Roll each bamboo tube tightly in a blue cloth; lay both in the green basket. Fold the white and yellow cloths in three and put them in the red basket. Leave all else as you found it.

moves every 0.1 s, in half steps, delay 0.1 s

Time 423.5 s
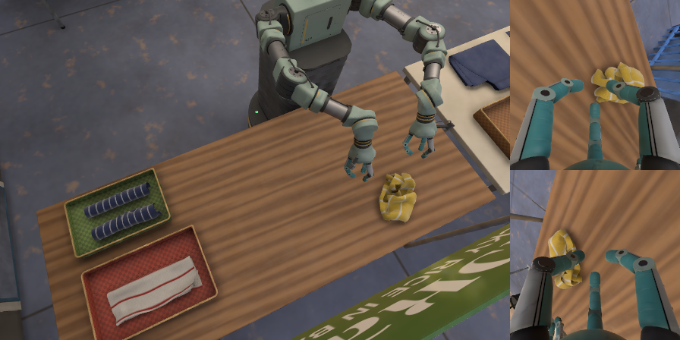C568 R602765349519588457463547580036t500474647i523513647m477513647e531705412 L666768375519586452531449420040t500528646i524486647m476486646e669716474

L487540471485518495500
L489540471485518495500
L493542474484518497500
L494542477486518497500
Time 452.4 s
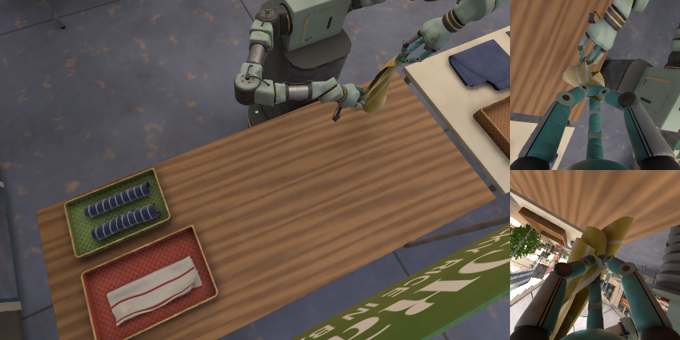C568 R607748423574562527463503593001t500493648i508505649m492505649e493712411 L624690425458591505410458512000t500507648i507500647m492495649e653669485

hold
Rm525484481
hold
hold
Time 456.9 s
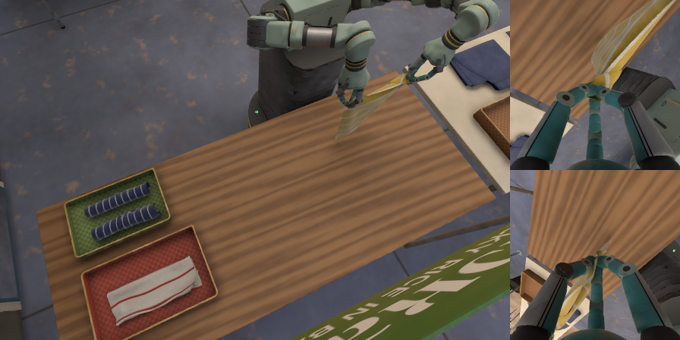C568 R583710394518595476462529588000t500494648i507506648m495507648e505668429 L636705417473596497405472487000t500507648i507500647m492495649e658674485

R505470495
R502484498 L502502500
hold
hold
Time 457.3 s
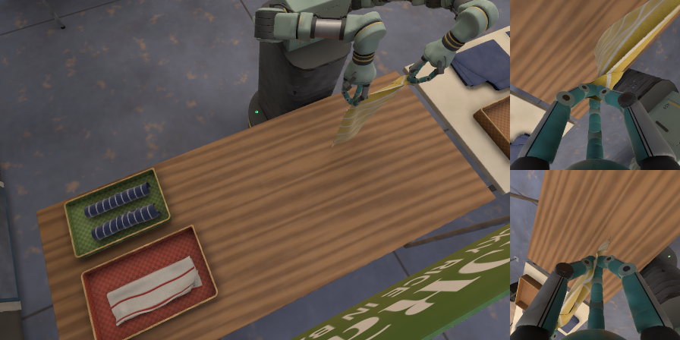C568 R584706393512595472461531587000t500494648i507506648m495507648e511664432 L637706416474596496405474485000t500507648i507500647m492495649e659675485

hold
hold
hold
hold
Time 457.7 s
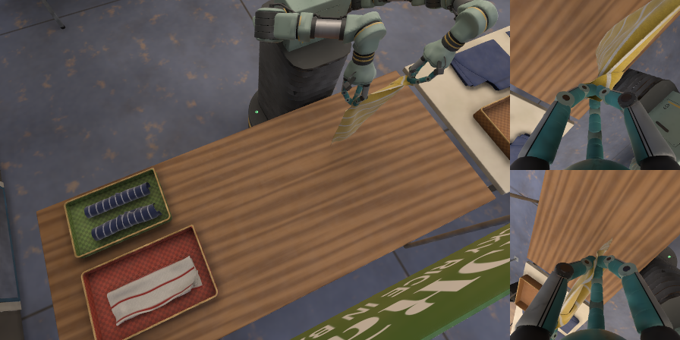C568 R584706393512595472461531587000t500494648i507506648m495507648e511664432 L637706416474596496405474485000t500507648i507500647m492495649e659675485

R498498502
hold
hold
hold
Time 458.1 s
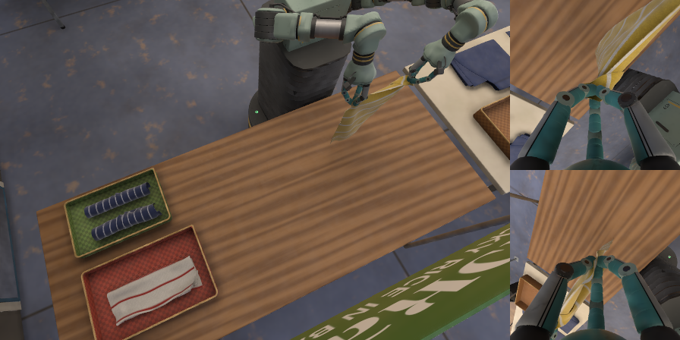C568 R584706392512595472461531587000t500494648i507506648m495507648e511664432 L637706416474596496405474485000t500507648i507500647m492495649e659675485

hold
hold
hold
hold
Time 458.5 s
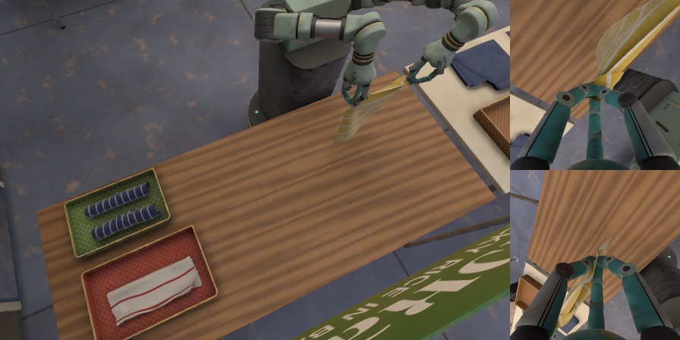C568 R584706392512595472461531587000t500494648i507506648m495507648e511664432 L637706416474596496405474485000t500507648i507500647m492495649e659675485

hold
hold
hold
hold
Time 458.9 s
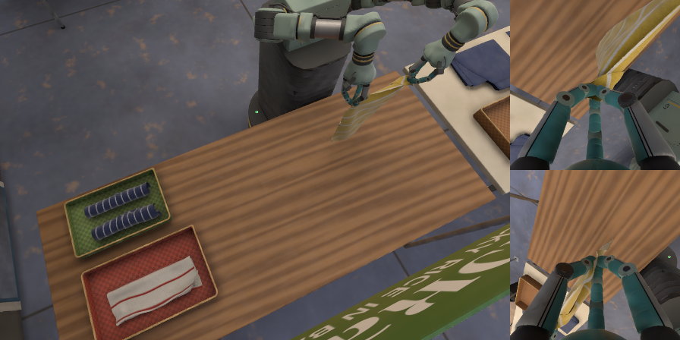C568 R584706392512595472461531587000t500494648i507506648m495507648e511664432 L637706416474596496405474485000t500507648i507500647m492495649e659675485

hold
hold
hold
hold
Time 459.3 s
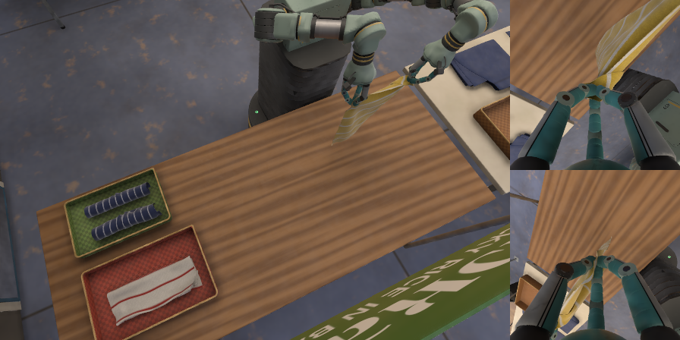C568 R584706392512595472461531587000t500494648i507506648m495507648e511664432 L637706416474596496405474485000t500507648i507500647m492495649e659675485

hold
hold
hold
hold
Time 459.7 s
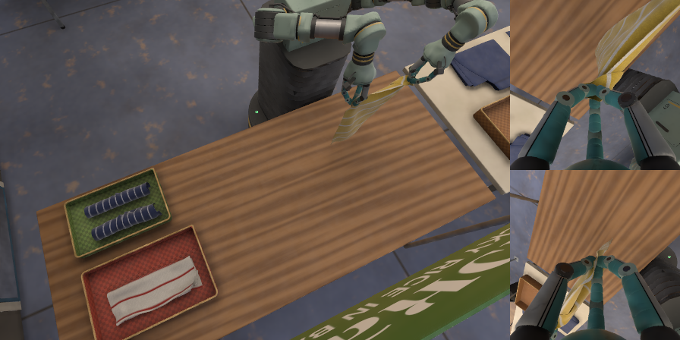C568 R584706392512595472461531587000t500494648i507506648m495507648e511664432 L637706416474596496405474485000t500507648i507500647m492495649e659675485

hold
hold
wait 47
R499494504 L503498507502494502500
R501492504 L507498507505488505500t500487491i482506487m520512486
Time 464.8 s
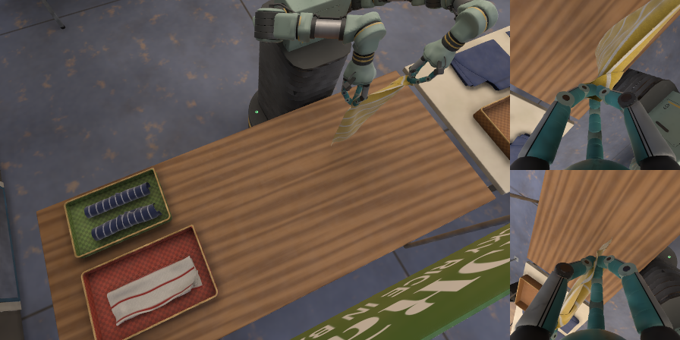C568 R584706392512595472461531587000t500494648i507506648m495507648e511664432 L637706416474596496405474485000t500507648i507500647m492495649e659675485

R503488507498500500500 L514498511508480510500t500504497i500496496m502501495
R507486507 L518500512510474514500t500517499i516487499m485492498
R509482508 L522502514511468516500t500522500i519485501m482490499
R508482510498502500500 L524504515513466519500t500521500i520485501m481489499
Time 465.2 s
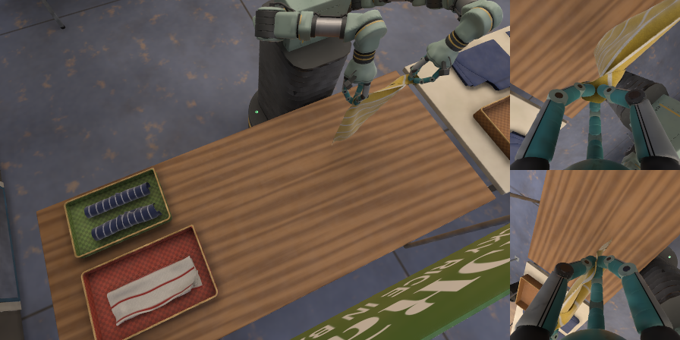C568 R584705393512595471461531587000t500494648i507506648m495507648e511663432 L639706417470595497408470474016t500518646i514494645m486492646e660676485

R508480510 L523506517513464519500t500509500i509493501m491495500
R508480510498500498500 L521508516513464519500t500501500i502498500m497498500
R508480510498500498500 L517510516513464519500
R508482510 L512512512513464519500i499501500
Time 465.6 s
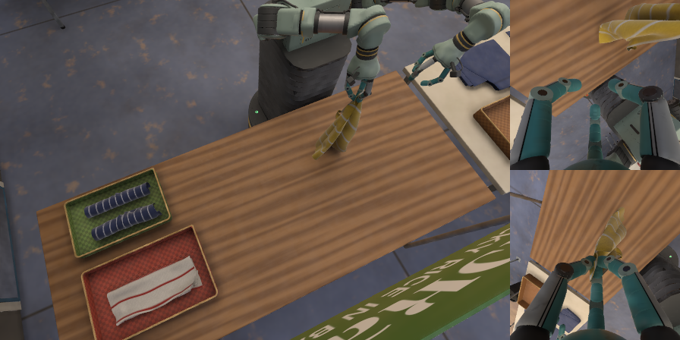C568 R586702394513595470461532587000t500494648i507506648m495507648e513662434 L643707419461592496419463455045t500531646i527484646m473485646e665679487

R508482510496500499500 L508514510513464519500
R508482510 L504516509513464519500
R508482510 L502518509515464519500
R508482512498500498500 L502520509515464519500
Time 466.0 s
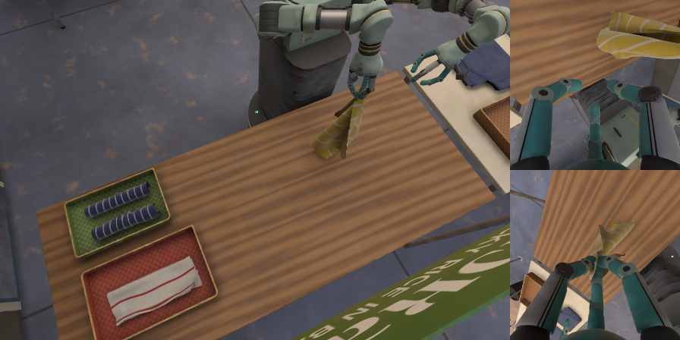C568 R587700395513594469462533586000t500494648i507506648m495507648e514661435 L644709420454588494431460440044t500530647i526485646m473485646e671683489

R510482512498500498500 L500520510513464519500
R510482512 L500522510513464519500
R510482510498500500500 L498524510513464519500
R510482510498500500500 L498524510513464519500
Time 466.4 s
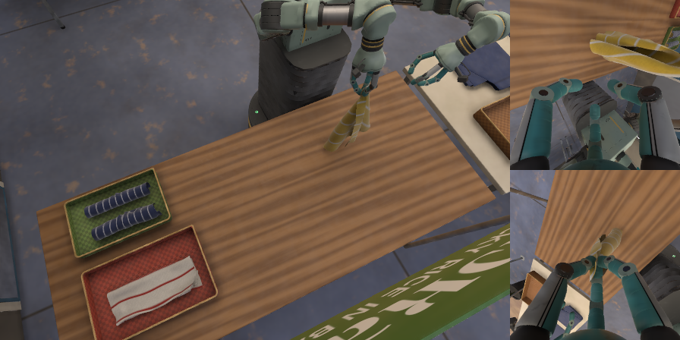C568 R589697396514594468462535586000t500494648i507506648m495507648e515660436 L644713421445583491451459423044t500530647i526485646m473485646e677689493

R510482510496500499500 L498526510513462519500
R510484512 L498526510513462519500
R508484512496500497500 L498526510515464519500
R510486512 L498526510515464519500
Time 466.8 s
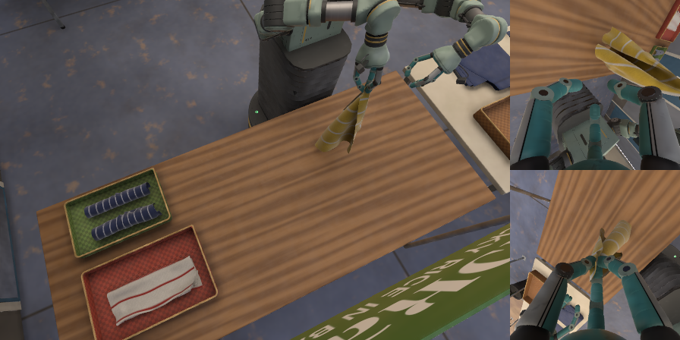C568 R591695398514593467462536585000t500494648i507506648m495507648e517659437 L644717422440578485472461412044t500530647i526485646m473485646e684695497

R510486512 L496526509513464519500
R510486512498500500500 L495526507513464519500
R510486512496500499500 L493524507513464519500
R510486512 L493524507513464519500
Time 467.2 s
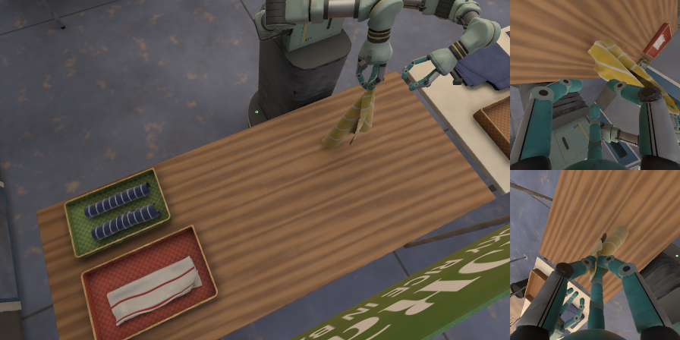C568 R593693399515593466462537585000t500494648i507506648m496507648e519658438 L644722423436573478493466406044t500530647i526485646m473485646e689702501

R510486512 L488524508513464519500
R510488512498500498500 L486524508512464521500
R512488514496500497500 L485526505512464521500
R512488514 L485526505513464519500
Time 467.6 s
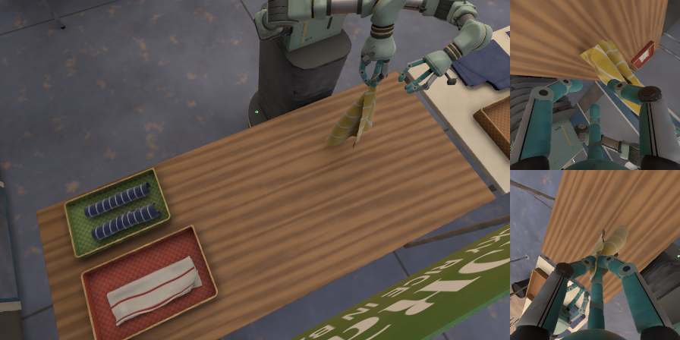C568 R595691401515592465462538584000t500494648i507506648m496507648e520657440 L643726424433568470515473405044t500530647i526485646m473485646e693708506

R512490514496500497500e512492510 L483526505515462519500
R510490514496500497500e512492510 L481526505515464519500
R508492514e511492508 L481524505513466519500
R506492513496500499500e509496504 L481520503511470516500
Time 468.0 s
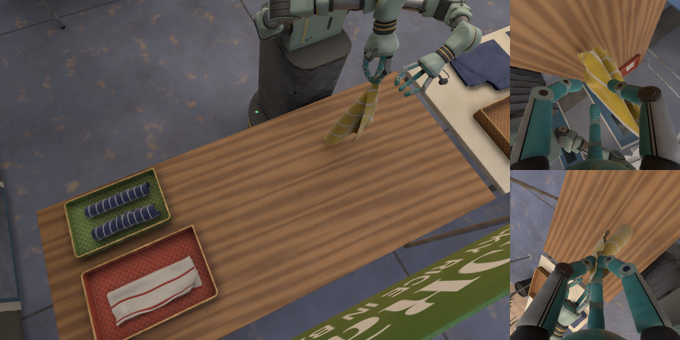C568 R597690403516591463463540584000t500494648i507506648m496507648e522655442 L640730424433564462536483408044t500530647i526485646m473485646e696713511

R506492511 L485516503508474512500
R504494509496500497500 L487512502506480509500
L491508502
hold
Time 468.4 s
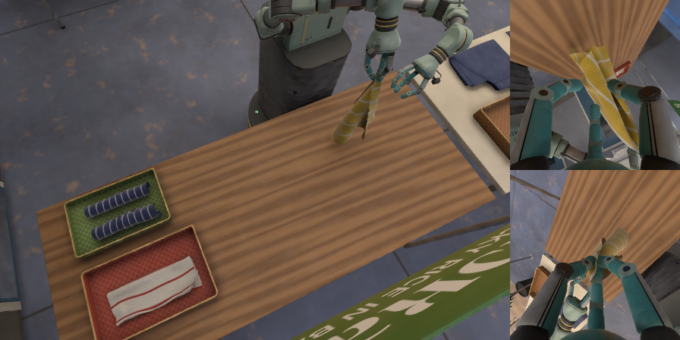C568 R599689404517591461463542583000t500494648i507506648m496507648e522654443 L639733424435561456550490414044t500530647i526485646m473485646e698716514

R495496503500500500500
hold
hold
R498498502
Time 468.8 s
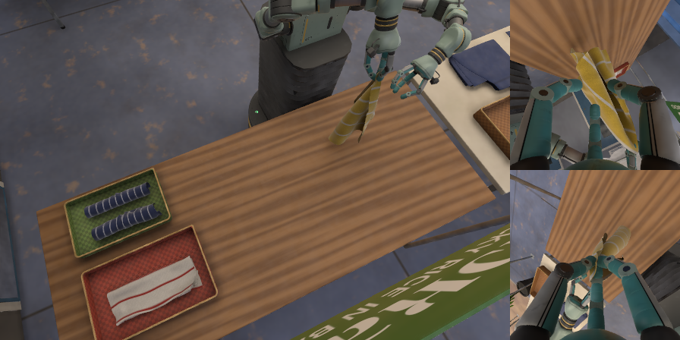C568 R599689405517591461463542583000t500494648i507506648m496507648e522654443 L638733424435561455551491414044t500530647i526485646m473485646e698717515

hold
hold
R496498501 L494496499
hold
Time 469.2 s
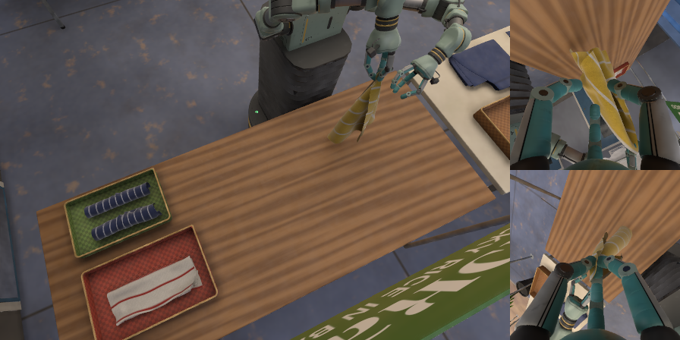C568 R599689405517591461463542583000t500494648i507506648m496507648e522654443 L638733424435561455551491414044t500530647i526485646m473485646e698717515

R494498501
L496496499
hold
hold
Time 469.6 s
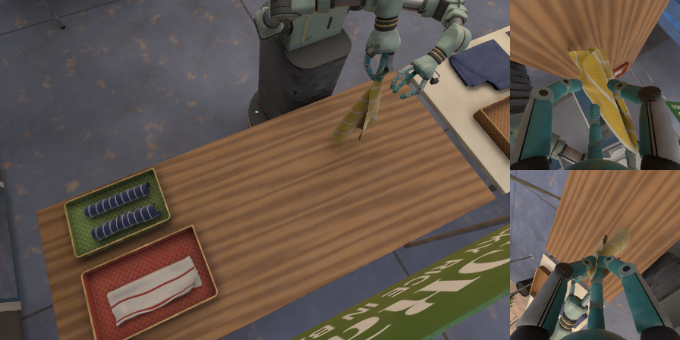C568 R599689404517591461463542583000t500494648i507506648m496507648e522654443 L638733424435561455551491414044t500530647i526485646m473485646e698716515

R498498502
hold
hold
hold
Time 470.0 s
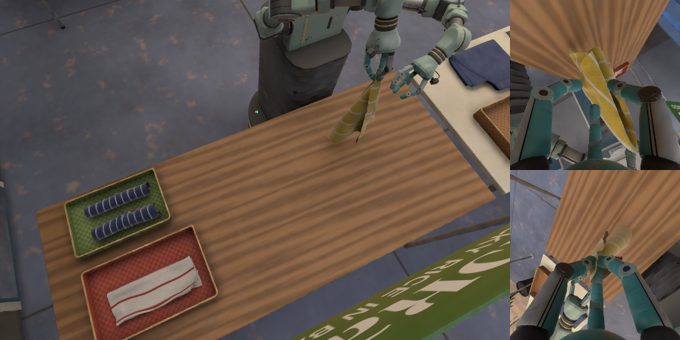C568 R599689404517591461463542583000t500494648i507506648m496507648e522654443 L638733424435561455551491414044t500530647i526485646m473485646e698716514

hold
hold
hold
hold
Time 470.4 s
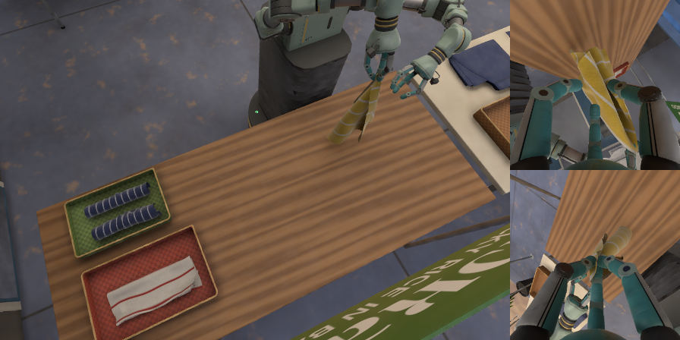C568 R599689404517591461463542583000t500494648i507506648m496507648e522654443 L638733424435561455551491414044t500530647i526485646m473485646e698716514

hold
hold
hold
hold
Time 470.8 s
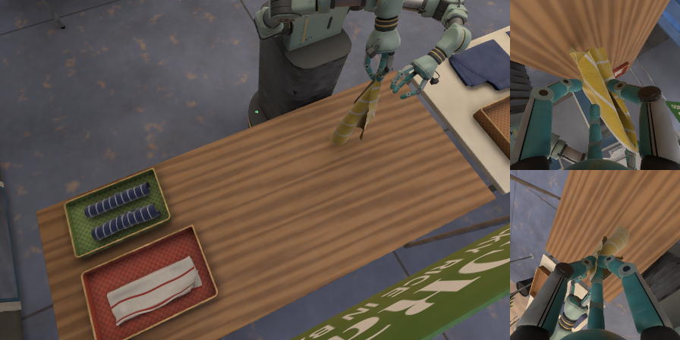C568 R599689404517591461463542583000t500494648i507506648m496507648e522654443 L638733424435561455551491414044t500530647i526485646m473485646e698716514

hold
hold
hold
hold
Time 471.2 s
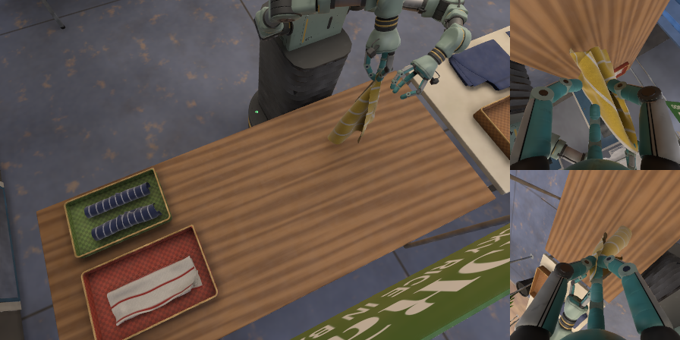C568 R599689404517591461463542583000t500494648i507506648m496507648e522654443 L638733424435561455551491414044t500530647i526485646m473485646e698716514

hold
hold
hold
hold
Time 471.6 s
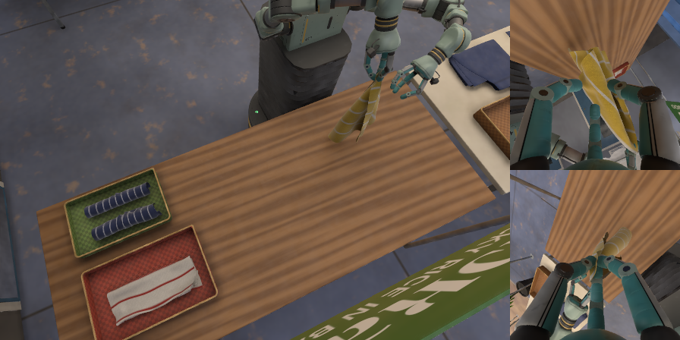C568 R599689404517591461463542583000t500494648i507506648m496507648e522654443 L638733424435561455551491414044t500530647i526485646m473485646e698716514

hold
hold
hold
hold
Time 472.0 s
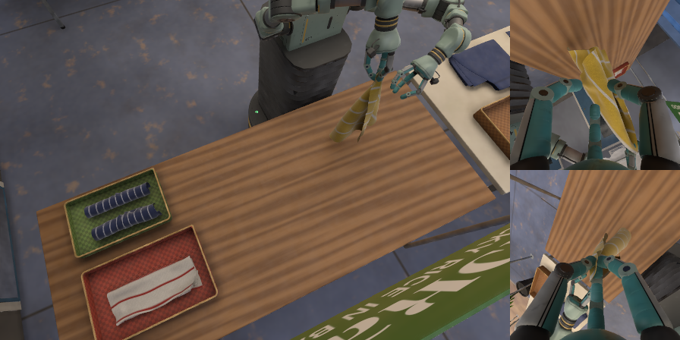C568 R599689404517591461463542583000t500494648i507506648m496507648e522654443 L638733424435561455551491414044t500530647i526485646m473485646e698716514

hold
hold
hold
hold
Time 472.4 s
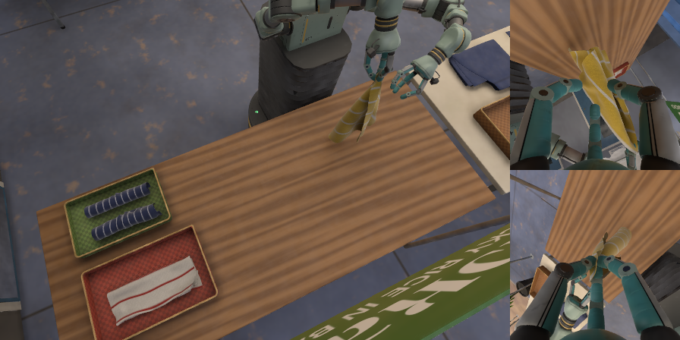C568 R599689404517591461463542583000t500494648i507506648m496507648e522654443 L638733424435561455551491414044t500530647i526485646m473485646e698716514

hold
hold
hold
hold
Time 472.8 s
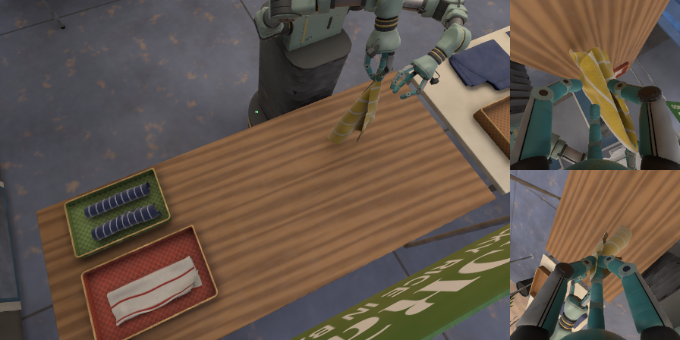C568 R599689404517591461463542583000t500494648i507506648m496507648e522654443 L638733424435561455551491414044t500530647i526485646m473485646e698716514

hold
hold
hold
hold
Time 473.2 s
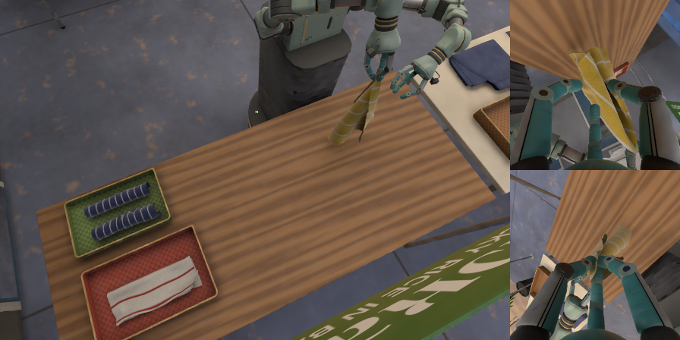C568 R599689404517591461463542583000t500494648i507506648m496507648e522654443 L638733424435561455551491414044t500530647i526485646m473485646e698716514

hold
hold
hold
hold
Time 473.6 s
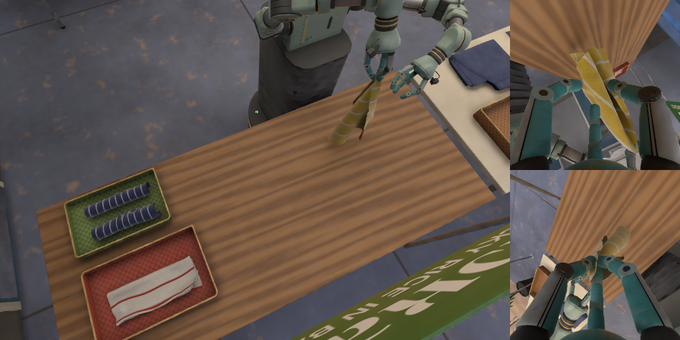C568 R599689404517591461463542583000t500494648i507506648m496507648e522654443 L638733424435561455551491414044t500530647i526485646m473485646e698716514

hold
hold
hold
hold
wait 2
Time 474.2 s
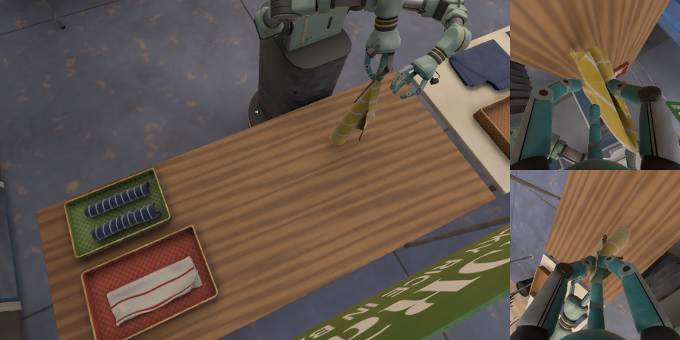C568 R599689404517591461463542583000t500494648i507506648m496507648e522654443 L638733424435561455551491414044t500530647i526485646m473485646e698716514

hold
hold
hold
hold
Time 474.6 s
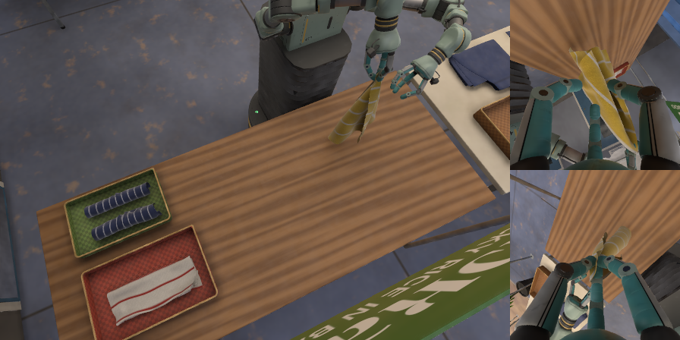C568 R599689404517591461463542583000t500494648i507506648m496507648e522654443 L638733424435561455551491414044t500530647i526485646m473485646e698716514

hold
hold
hold
hold
hold
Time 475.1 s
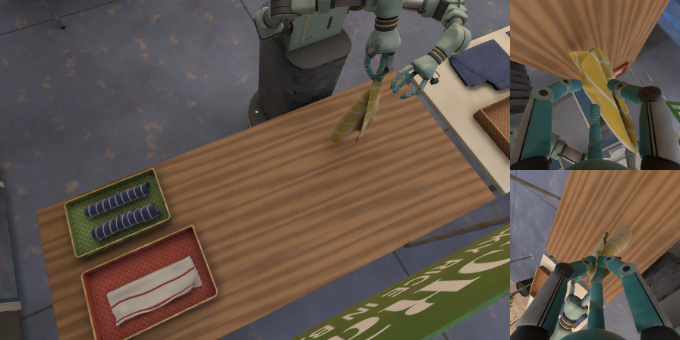C568 R599689404517591461463542583000t500494648i507506648m496507648e522654443 L638733424435561455551491414044t500530647i526485646m473485646e698716514

hold
hold
hold
hold
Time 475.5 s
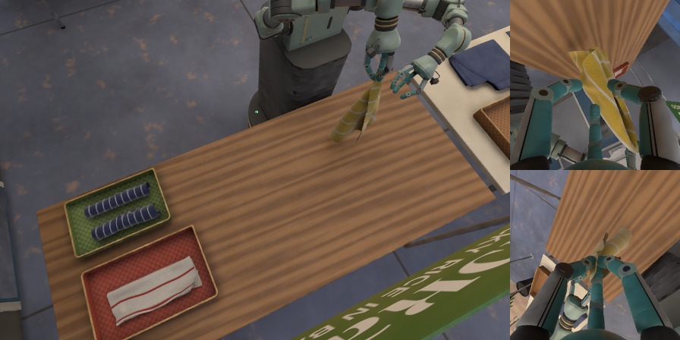C568 R599689404517591461463542583000t500494648i507506648m496507648e522654443 L638733424435561455551491414044t500530647i526485646m473485646e698716514

hold
hold
hold
hold
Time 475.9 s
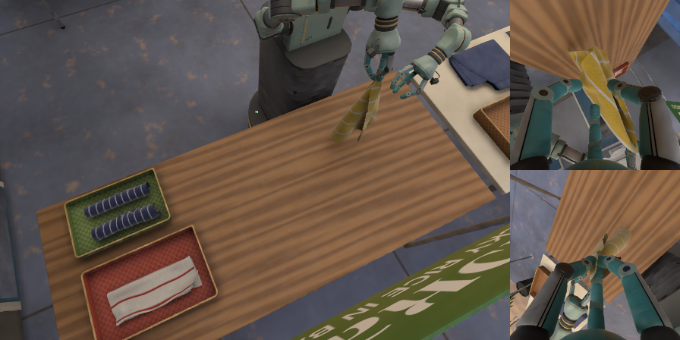C568 R599689404517591461463542583000t500494648i507506648m496507648e522654443 L638733424435561455551491414044t500530647i526485646m473485646e698716514

hold
hold
hold
hold
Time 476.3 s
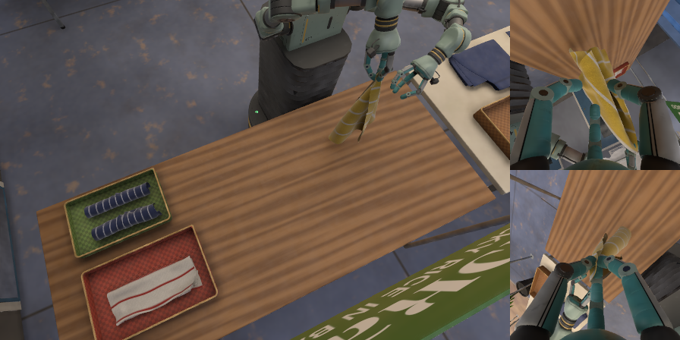C568 R599689404517591461463542583000t500494648i507506648m496507648e522654443 L638733424435561455551491414044t500530647i526485646m473485646e698716514

hold
hold
hold
hold
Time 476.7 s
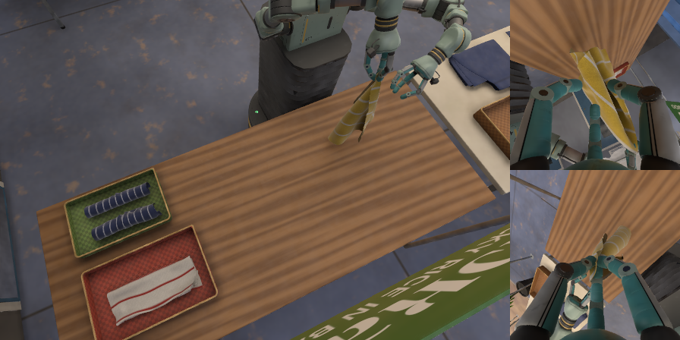C568 R599689404517591461463542583000t500494648i507506648m496507648e522654443 L638733424435561455551491414044t500530647i526485646m473485646e698716514

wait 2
R498498500500506498500 L494496499500494500500
R500496498501510496500 L493496497502490500500
R503496494501518492500 L489496494502482500500
R503496493502524490500 L485498493502478500500
R504496491502528488500 L483498491502474500500
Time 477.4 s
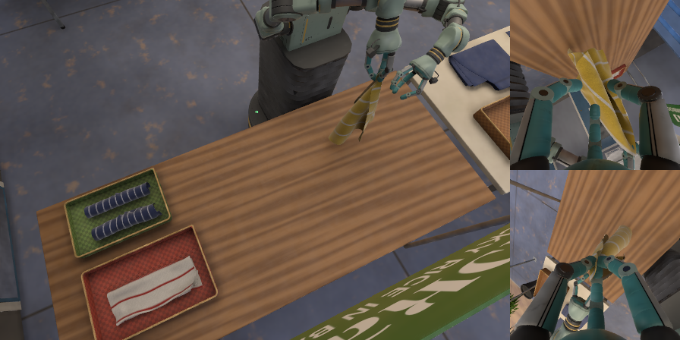C568 R599689404517591461467542584000t500494648i507506648m496507648e523654443 L638733423436561453554492416044t500530647i526485646m473485646e698716515

R506498489503530486500 L481498490504472501500
R506498489503532486500 L482498488504470501500
R509498487503532486500 L482496488504470501500
R509496487503534486500 L482496488502468500500
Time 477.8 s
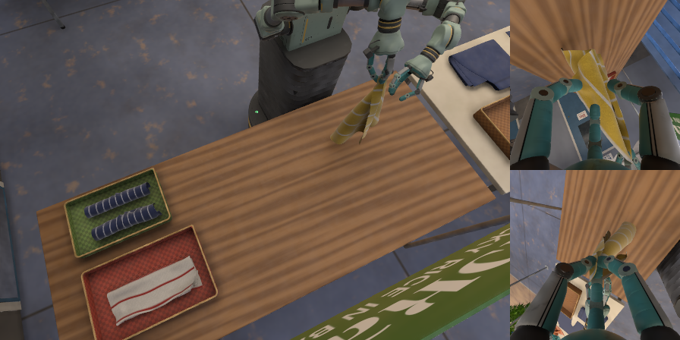C568 R601689402516590460484543589000t500494648i507506648m495507648e525653444 L636733421444562445566494425044t500530647i526485646m473485646e698714515

R508496489503534486500e523508496 L482496488502468502500
R508496489503534486500 L482498488504468503500
R506498489503532486500 L480496486504470503500
R507498487503532486500e523510494 L480498486504470501500
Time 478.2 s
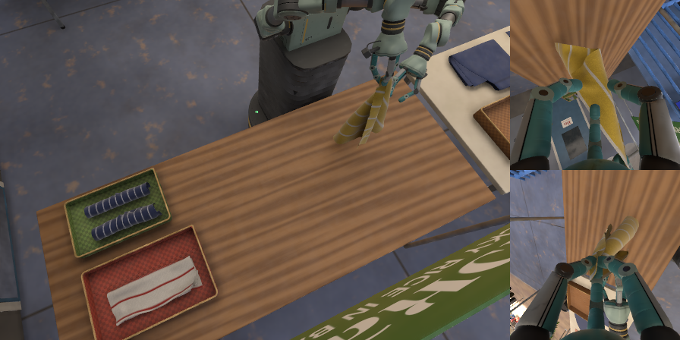C568 R602689400515590458503542591000t500494648i506506648m495507648e528654445 L634733419453562437578495437044t500530647i526485646m473485646e697712514

R507496487503532486500e524512492 L480496486504470501500
R506496489503534486500e526512493 L480496488504468501500
R508496489503534486500 L482496488504468501500
R508496489503534486500e527512495 L482496488502468500500
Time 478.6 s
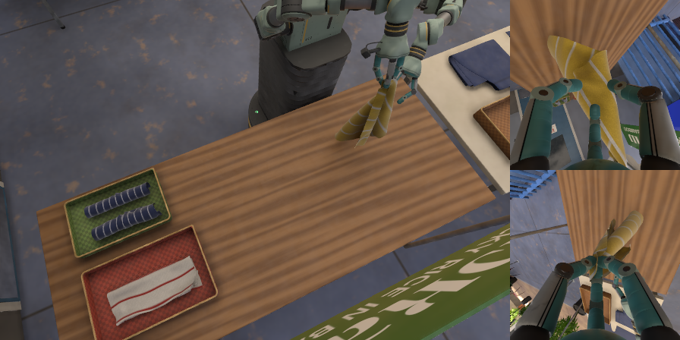C568 R604689398514589457524539589000t500494648i506507648m495507648e530655444 L631733416465564431588498453044t500530647i526485646m473485646e695708511

R508496489503532486500e528514491 L482496488502468500500
R507496487503532486500e528514493 L482498486504468501500
R509496487503532486500e529512495 L480496486504468501500
R508496489503534486500e529512495 L480496486504470501500
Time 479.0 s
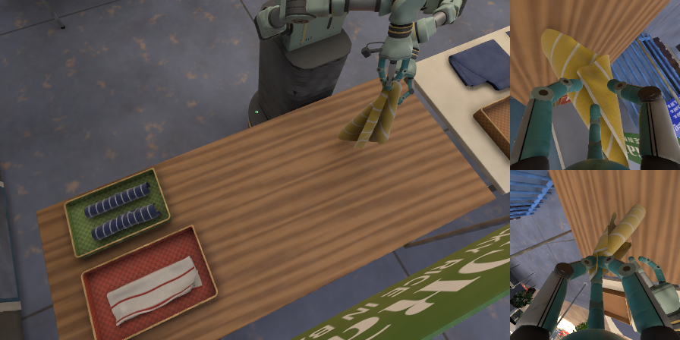C568 R606688395513589456543535583000t500494648i506507648m495507648e534656444 L629733414477565427595499469044t500530647i526485646m473485646e692705506

R508496489502532488500e530516491 L482496488504470501500
R506498491502530488500 L484498489502472500500
R506498491502528488500 L484498489502474500500
R503498493502524490500 L485498491502478500500
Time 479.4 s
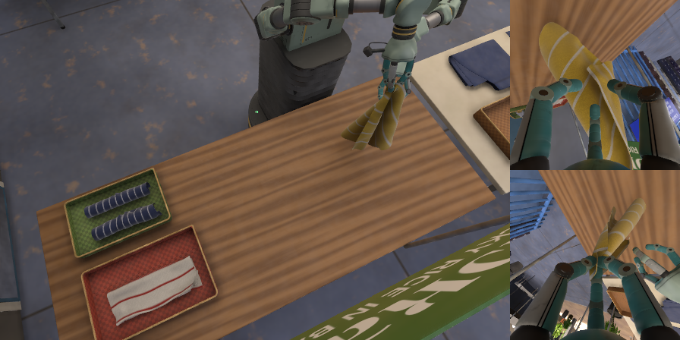C568 R607688393511589456558530575000t500494648i506507648m495507648e537657443 L627733411488566426599500484044t500530647i526485646m473485646e688700500

R503496494501518492500 L487496493502482500500
hold
hold
R498498502
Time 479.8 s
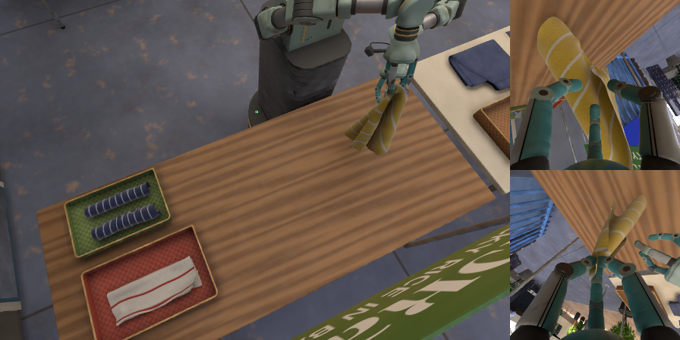C568 R608688392510589456567527570000t500494648i506507648m495507648e540658444 L626733410495567426600500493044t500530647i526485646m473485646e684698496

hold
hold
hold
hold
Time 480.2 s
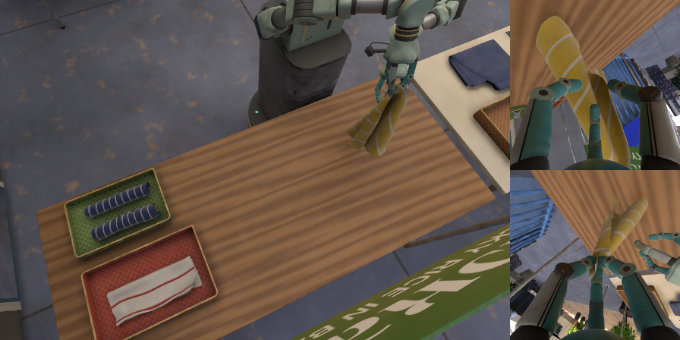C568 R608688392510589455567527569000t500494648i506507648m495507648e540658444 L626733410495567426600500494044t500530647i526485646m473485646e684698496

hold
hold
hold
hold
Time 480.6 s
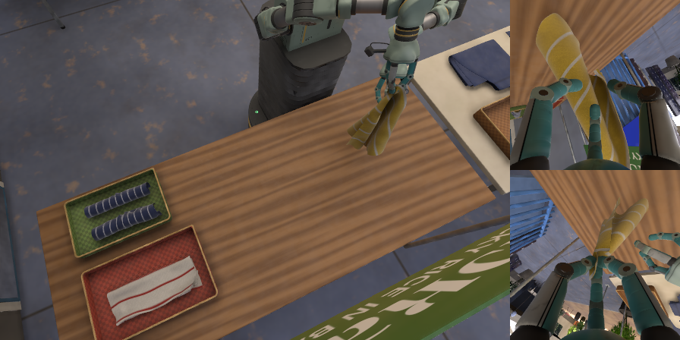C568 R608688392510589455567527569000t500494648i506507648m495507648e540658444 L626733410495567426600500494044t500530647i526485646m473485646e684698496

hold
hold
hold
hold
